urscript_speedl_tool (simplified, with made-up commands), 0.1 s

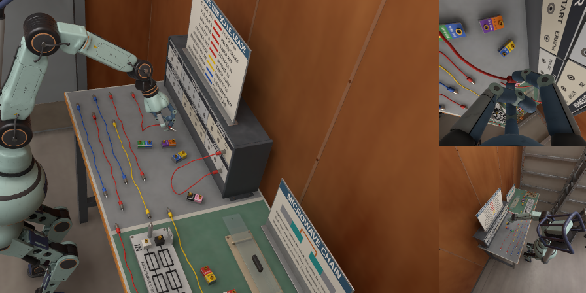R 5 1257 1414, 49 86 -14, 78 -50 -37, 17, tips 0 28 101, 11 1 142, -11 1 142. Base. Camera 1418, 11 68 72, 99 -16 0

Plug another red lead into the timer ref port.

speedl(in_tool([0.133, -0.049, -0.051, 0.07, 0.39, -0.59]), a=5)
rq_move(230)
set_thumb([0.000, 0.000, 0.000])
set_index([0.000, 0.000, 0.000])
set_middle([0.000, 0.000, 0.000])
set_base([0.000, 0.000, 0.00])
